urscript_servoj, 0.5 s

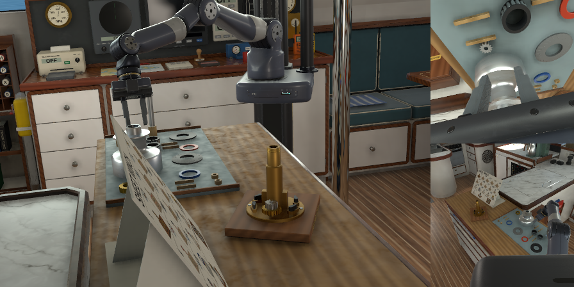R joints 30 77 22 25 68 116, 737 -290 975, 41 22 -88, -47 88 0, 37. Torso joints 581. Base. Camera 2144 261 1368, -93 -21 -30, -21 98 -6
servoj([0.5235, 1.3367, 0.3759, 0.4412, 1.1911, 2.0177])
rq_move(169)
set_torso([0.581])
set_base([0.000, 0.000, 0.0000])

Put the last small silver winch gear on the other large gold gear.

servoj([0.5649, 1.4433, 0.3111, 0.4364, 1.0665, 2.1381])
